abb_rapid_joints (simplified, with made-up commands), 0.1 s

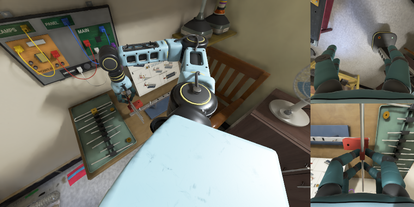R joints 91 85 -90 127 89 -95 -19, 359 -343 996, -4 -8 -100, 50 86 -9, 3, tips 19 -8 129, 19 11 131, -19 4 130, -19 -5 130. L joints -66 77 94 122 100 -115 111, 304 440 1112, 0 0 -100, 0 -100 0, 112, tips 19 66 131, 19 -66 131, -19 -66 131, -19 66 131. Torso joints 723. Base. Head -66 52. Camera 82 -69 1416, 25 -56 -79, -91 -41 0
T_ROB_R: MoveAbsJ [91.2,85.4,-90.3,126.9,88.9,-95.3,-18.6], v10, fine, tool0;
T_ROB_R: g_MoveTo 3.0;
T_ROB_R: Set_thumb [18.6,-8.3,129.2];
T_ROB_R: Set_index [18.6,10.9,131.2];
T_ROB_R: Set_middle [-18.6,4.4,129.6];
T_ROB_R: Set_ring [-18.6,-4.7,129.7];
T_ROB_L: MoveAbsJ [-66.4,76.8,93.5,121.7,100.0,-115.2,110.5], v10, fine, tool0;
T_ROB_L: g_MoveTo 111.7;
T_ROB_L: Set_thumb [18.6,66.0,131.1];
T_ROB_L: Set_index [18.6,-66.1,131.0];
T_ROB_L: Set_middle [-18.6,-66.1,131.0];
T_ROB_L: Set_ring [-18.6,66.1,131.1];
Set_torso [722.8];
Set_base [0.0,0.0,0.0];
Set_head [-66.1,52.0];

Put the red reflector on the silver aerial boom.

T_ROB_R: MoveAbsJ [91.1,85.9,-90.3,126.9,89.1,-94.6,-19.1], v20, fine, tool0;
T_ROB_R: g_MoveTo 0.0;
T_ROB_R: Set_thumb [18.6,16.8,114.2];
T_ROB_R: Set_index [18.6,-33.0,93.3];
T_ROB_R: Set_middle [-18.6,-32.5,97.0];
T_ROB_R: Set_ring [-18.6,32.2,97.7];
Set_base [-0.1,0.0,0.0];
